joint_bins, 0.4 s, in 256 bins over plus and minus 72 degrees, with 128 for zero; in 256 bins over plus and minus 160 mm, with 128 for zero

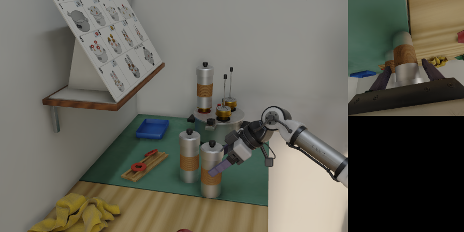R joints -104 58 95 135 142 71 144, 677 192 100, 71 9 -70, -14 99 -1, 81. Torso joints 668. Base. Camera 466 1092 633, 33 -86 -38, -94 -35 -1

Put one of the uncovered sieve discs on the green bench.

131 137 107 138 108 143 123 189 128 128 128 128
